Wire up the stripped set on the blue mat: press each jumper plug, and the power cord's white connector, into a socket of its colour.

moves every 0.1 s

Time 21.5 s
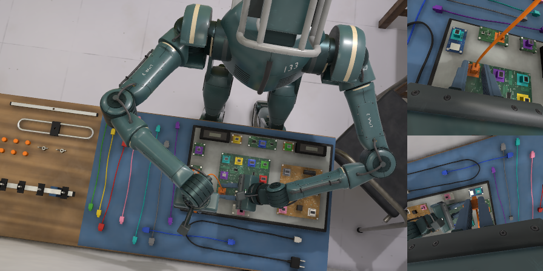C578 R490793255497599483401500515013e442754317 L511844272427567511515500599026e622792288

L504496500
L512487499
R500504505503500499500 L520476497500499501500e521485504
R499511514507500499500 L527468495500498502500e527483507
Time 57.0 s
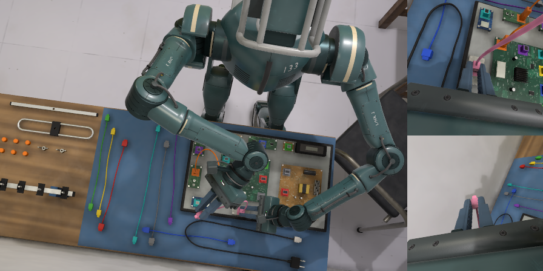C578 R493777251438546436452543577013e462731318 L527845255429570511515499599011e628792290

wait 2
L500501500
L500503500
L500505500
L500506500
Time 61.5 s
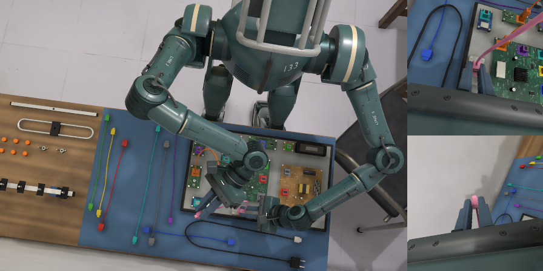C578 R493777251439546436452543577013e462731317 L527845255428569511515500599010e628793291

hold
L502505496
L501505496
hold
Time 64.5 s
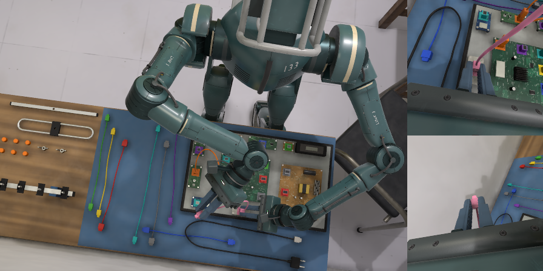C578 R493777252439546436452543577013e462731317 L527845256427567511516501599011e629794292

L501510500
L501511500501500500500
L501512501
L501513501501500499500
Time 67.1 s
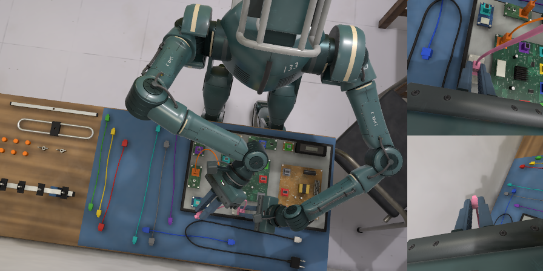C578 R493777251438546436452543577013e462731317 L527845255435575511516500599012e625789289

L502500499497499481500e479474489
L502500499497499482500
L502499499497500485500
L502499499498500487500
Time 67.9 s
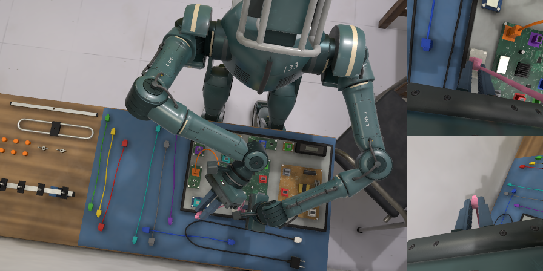C578 R493777251439546436452543577013e462731317 L528845255467594506516499599012e613778284

hold
hold
L500499499500500500490
hold
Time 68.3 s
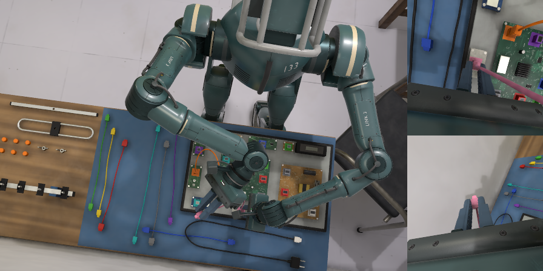C578 R493777251439546436452543577013e462731317 L528845255468595506516500599011e612777284

hold
hold
hold
L500499499500499504500
L500500500501499507500
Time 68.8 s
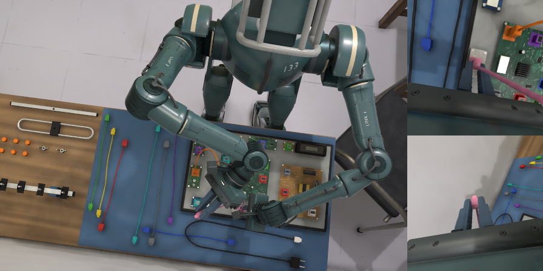C578 R493777251439546436452543577013e462731317 L528845255467594506515500599011e613778284

L500502500501499506500
L500505500
L500507500
L501509500
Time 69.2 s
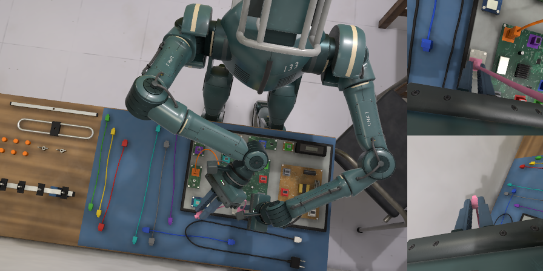C578 R493777251439546436452543577013e462731317 L528845255462592506515500599011e615780285

L501511500
R500501499 L501513500
hold
L501511500
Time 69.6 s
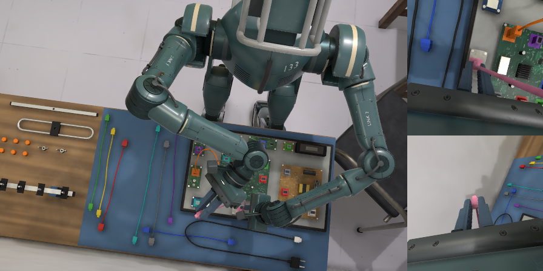C578 R493777252438546436452543577013e462731317 L528846255461592506515500599011e615780285

hold
hold
L500505500e499499500
L500501500500500500500e501495500
L500500500e501496500
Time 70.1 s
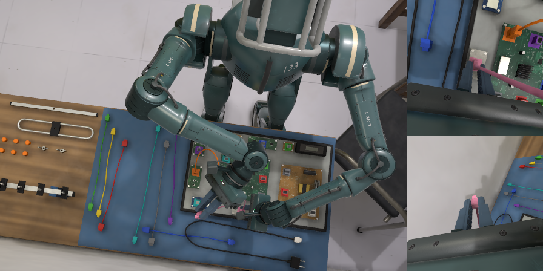C578 R493777251439546436452543577013e462731317 L528846255461592506515500599011e615779285

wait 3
L500499499
hold
hold
L500498499
hold
hold
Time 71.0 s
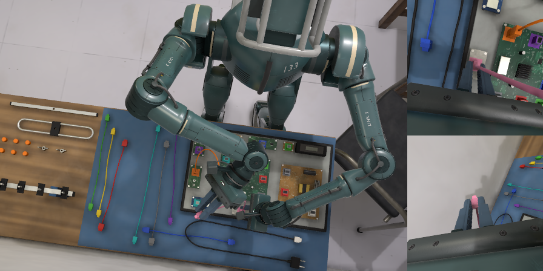C578 R493777251439546436452543577013e462731317 L528846255461592506515500599010e615779285

R510495501
R520489503e518490501
R525486503e525484504
R521488503e522487504
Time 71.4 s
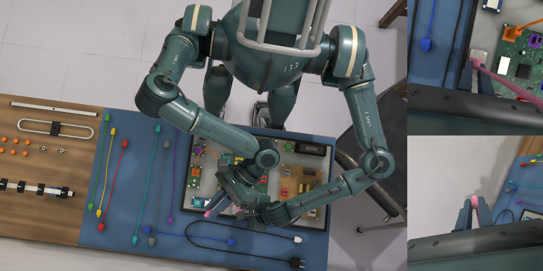C578 R500773252438546436452543577013e469728318 L528846255461592506515500599011e615779285

R513492502
hold
hold
hold
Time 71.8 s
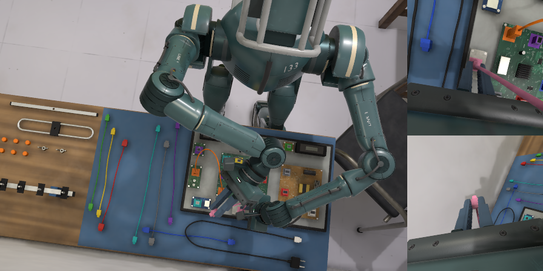C578 R503771252438546436452543577013e472726318 L528846255461592506515500599011e615779285

L500498499500500500515
hold
hold
hold
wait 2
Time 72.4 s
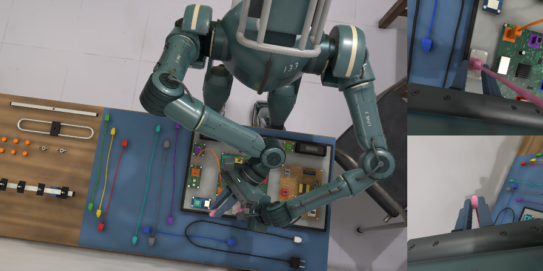C578 R503771252438546436452543577013e472726318 L528846255461592506515500599026e615779285

L501494500
L503483498
R505502500499501498500 L507481488
R513505501497502496500 L513491473
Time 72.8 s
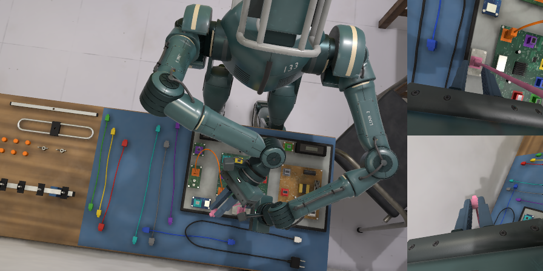C578 R503772253439546436453544577013e472726318 L529841253461592506515500599026e616777285

R520510501495503492500 L519505460
R524513501493504489500 L521515456
R525515501492505486500 L525516457
R525516501492505484500 L531511460500500501500
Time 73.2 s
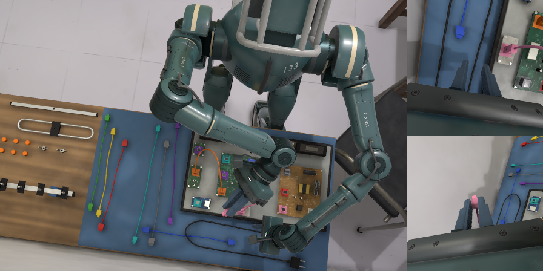C578 R512776253442549435465557575013e478729315 L538845236461592507515499599026e613782285

R524517501492506483500 L535496471e504499501
R522517501492506484500 L536477489499500502500e524487503
R521517501492507484500 L534462504499500502500
R520516501493507483500 L530457514500499502500
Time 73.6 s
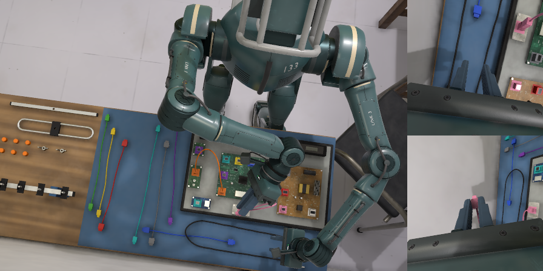C578 R522783253448555434487571569013e482734311 L553837230459591506515500599026e621778286

R519515501494507483500 L526456520
R517515501494507483500 L525457523
R517515501494508483500 L524457525e533479516
R517516501494508484500 L524457526501500498500e529478517
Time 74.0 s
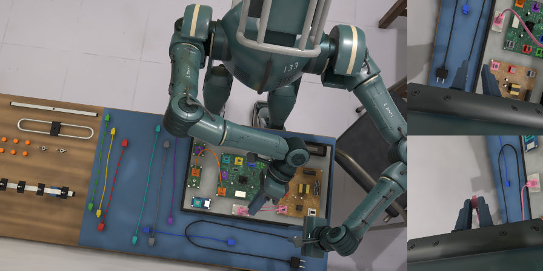C578 R529790254455561435513577563013e484739308 L563819239458591506514500599026e636770292

R517516501494509484500 L527461526e528479519
R517516502495509484500 L533467525500501498500e529488521
R517515501495509484500 L537481518e528496521
R516515501494509484500 L538504505500500499500e521504516
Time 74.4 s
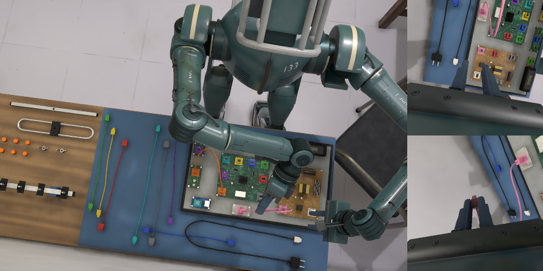C578 R536796254461566435538575554013e487744306 L576806248460592505515501599026e648765301

R516517501494509484500 L535513496e514506511
R516517502495510484500 L531505494e511503510
R516516502495510484500 L523496496
R515516502494510484500 L512496498
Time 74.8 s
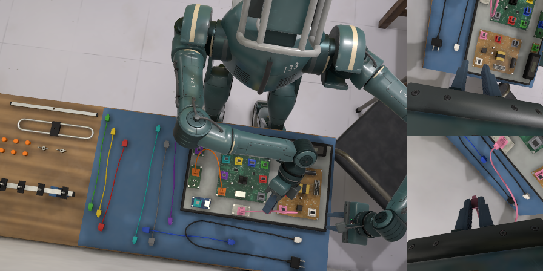C578 R543803255468569435561567541013e489750304 L589808247461592505514500599026e653766305

R514517501494510485500
R515518501494510485500
R515518502494510485500
R515519502495510484500
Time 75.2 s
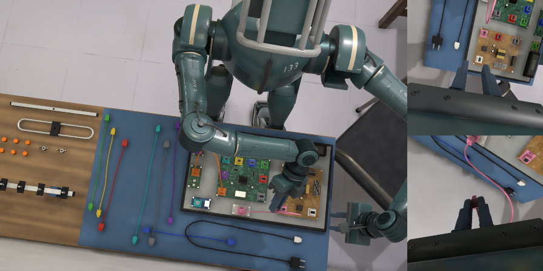C578 R549810256473570433580555525013e492757302 L590808246461592505514500599026e654766305

R515520502495510484500
R515520502495510484500
R515521502495510484500
R514522502496510484500
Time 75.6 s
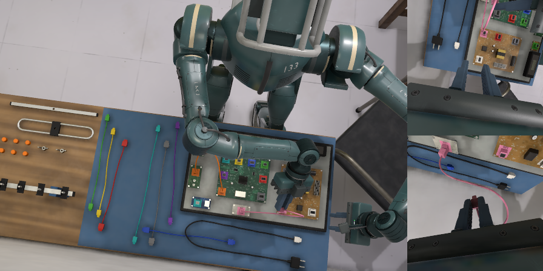C578 R555817256479570432592538511013e494764301 L590808246461592505514500599026e654766305

R514523502496510484500
R514525502497510484500
R512526502498510485500
R510527501498509486500
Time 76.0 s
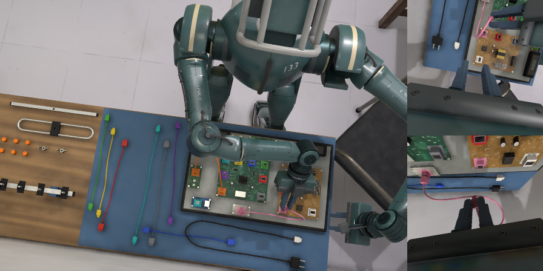C578 R561829257486572432599514494013e497773301 L590808246461592505514500599026e654766305

R507525501498507489500
R503523501499505491500
R501517500500503494500
hold
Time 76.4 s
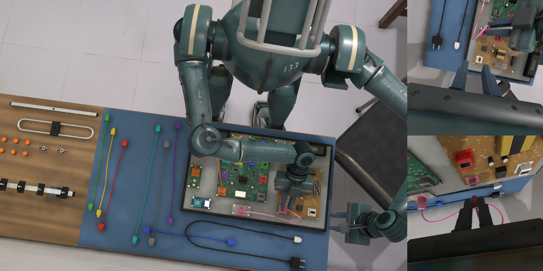C578 R563838258490572432599500486013e496781301 L590808246461592505514500599026e653766305

R500502500
hold
hold
R501504500
R501509500499500500500
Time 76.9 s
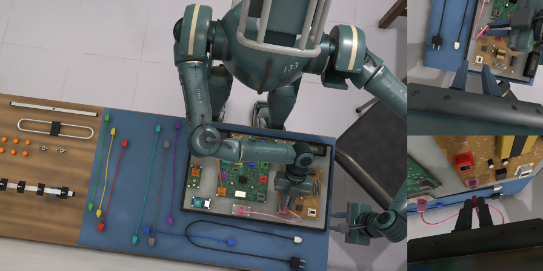C578 R563839258490572432599500485013e497781301 L590808246461592505514500599026e653766305

R501511501
R500509501
R500507500
R500507500
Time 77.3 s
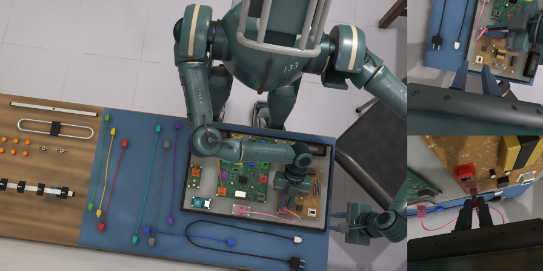C578 R563843258490572431599500485013e497783301 L590808246461592505514500599026e654766305

R500507500
R500508500
R500509500
R500511501
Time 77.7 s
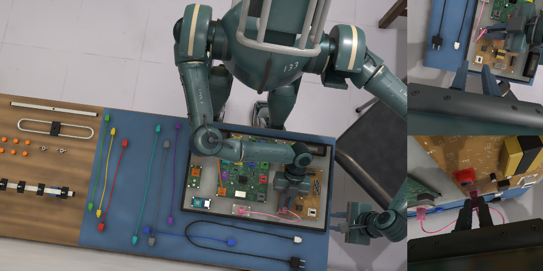C578 R563845258490571430599500485013e498784302 L590808246461592505514500599026e653766305

R500512501
R499512501502499500500
R499512501
hold
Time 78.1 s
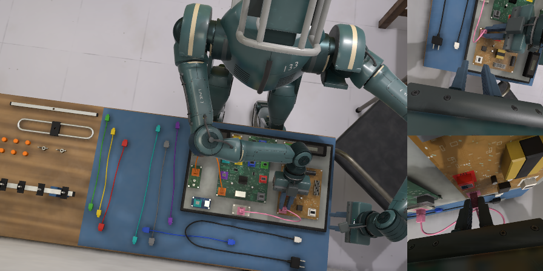C578 R563845258490570429599499486013e498785302 L590808247461592505514500599026e654766305

hold
R500513501
R499514501
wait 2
R500507501502500500500
R500501501501500500500
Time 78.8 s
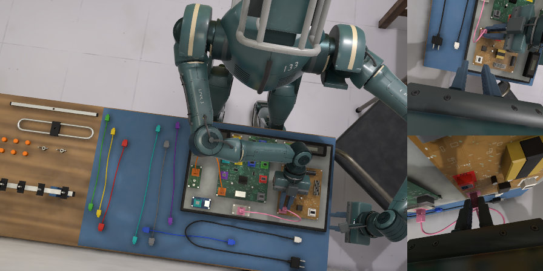C578 R563845258490569429599499486013e498785302 L590808246461592505514500599026e654766305

R500499500
R500499500500500500500
hold
hold
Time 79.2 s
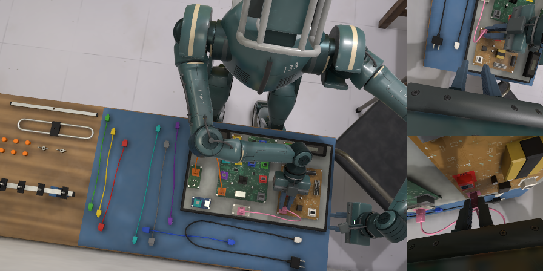C578 R563845258490570429599500486013e498785302 L590808246461592505514500599026e654766305

R500499501500500500511
hold
hold
hold
hold
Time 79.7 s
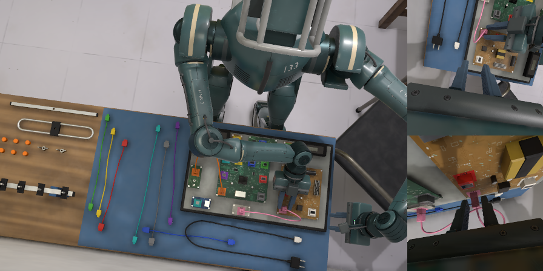C578 R563845258490570429599500486024e498785302 L590808246461592505514500599026e653766305

hold
R500499501
R501491507
R502481515
R503472524502499503500
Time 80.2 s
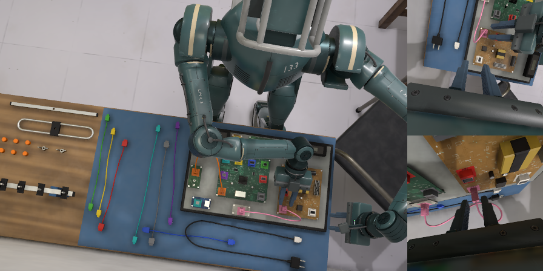C578 R564840262490570429599500486024e497783301 L590808246461592505514500599026e653766305

R502465530504497506500
R500460533506495510500
R495458531508494513500
R485461524511494514500e495468500
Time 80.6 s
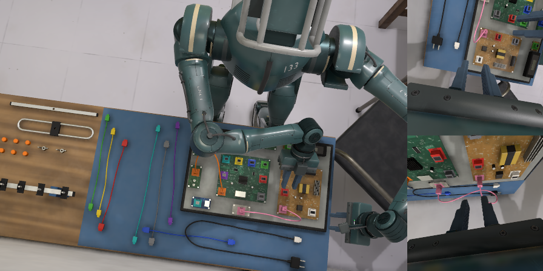C578 R563825273486573433599513493024e498773301 L590808246461592505514500599026e653766305

R474465515512493514500e485460501
R464475503513493513500e475461502
R460485494514492513500e469467503
R459492487514492512500e468479503
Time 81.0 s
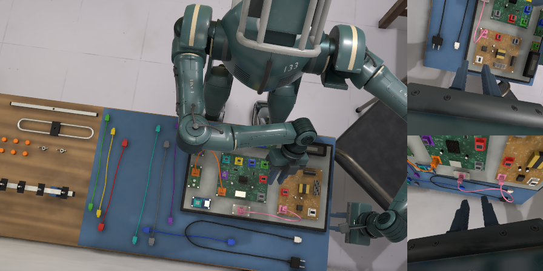C578 R548814275476581447594533509024e489758302 L590808246461592505514500599026e653766305

R460496484514491511500e468488503
R460499483514491510500
R461499483514490509500
R461501483514490509500
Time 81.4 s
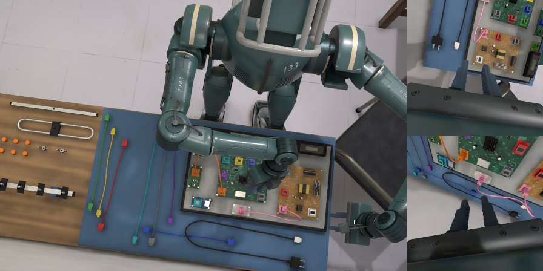C578 R532813269471587460586542529024e476755303 L590808246461592505514500599026e654766305

R461502482514489509500
R460503482514488509500
R460503482513488508500
R460504482512488509500
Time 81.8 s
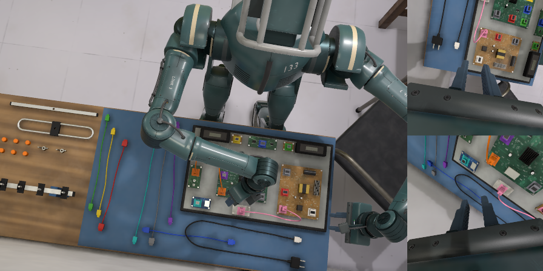C578 R515815261466590472574544551024e467756305 L590808246461592505514500599026e654766305

R460504483512488510500
R460504484512488510500
R460505485512488510500
R460506485512488511500
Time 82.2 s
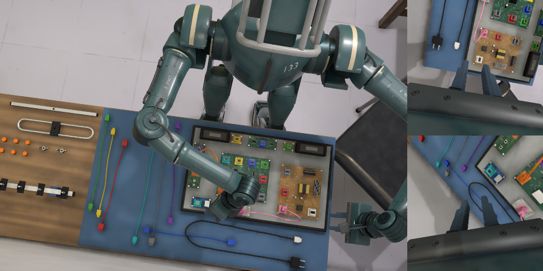C578 R499817255457588481557543570024e461757306 L590808246461592505514500599026e654766305

R460506486512488511500
R461507487512489511500
R461509488512490511500
R460511489513491511500
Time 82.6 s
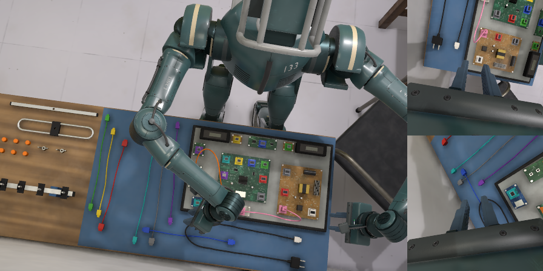C578 R482820249446583489539537584024e460758306 L590808246461592505514500599026e654766305

R460512489514491510500
R459514489515491509500
R459515488515491509500
R458519489515492508500
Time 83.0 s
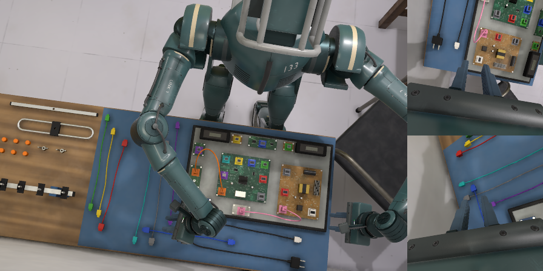C578 R465826244436577499524522595024e460763305 L590808246461592505514500599026e654766305

R458522489515493507500
R461525490515494505500
R468526491513494504500
R480526495509495502500
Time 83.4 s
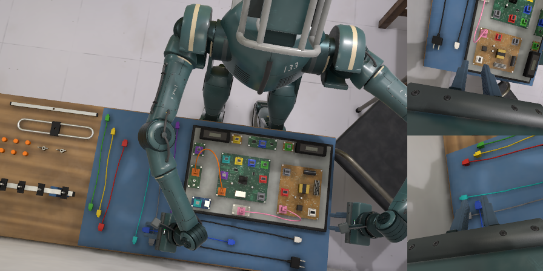C578 R450837240430571508515503599024e464772303 L590808246461592505514500599026e654766305

R490524497506497501500
R497515499
hold
R500500500
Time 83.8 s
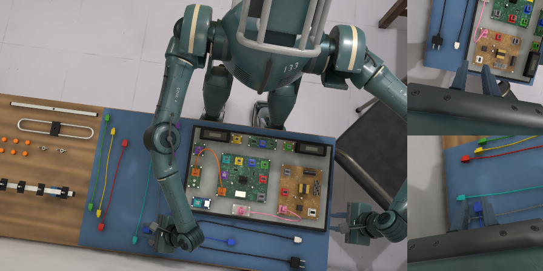C578 R448842240430571510513499599024e467778302 L590808246461592505514500599026e654766305

hold
R500501500
R500508500500501497500
R500516499500503494500
R501520499500503494500
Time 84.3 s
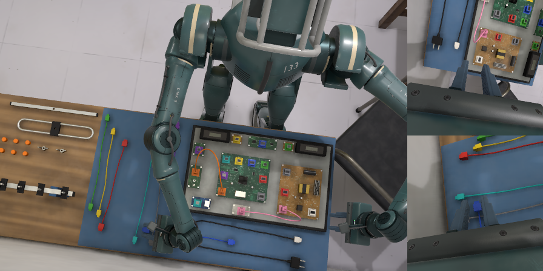C578 R448844240432573510514499599024e468780302 L590808246461592505514500599026e654766305

R502520500500502496500
R501517501
R500514500
R501511500
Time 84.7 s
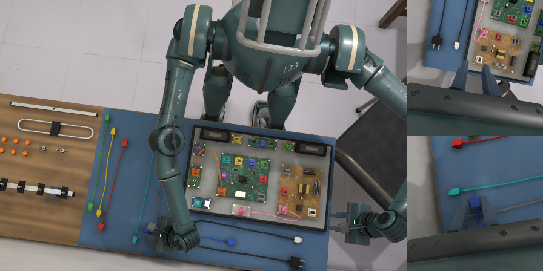C578 R448852240436576512517498599024e470785302 L590808246461592505514500599026e654766305

R500508500
R500505500
hold
hold
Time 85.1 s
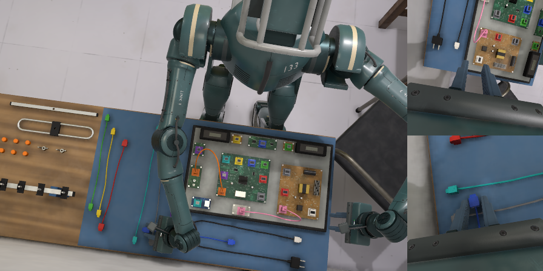C578 R448854240436576512517498599024e472787302 L590808246461592505514500599026e654766305

hold
R500500499500500500476
hold
R500500500
hold
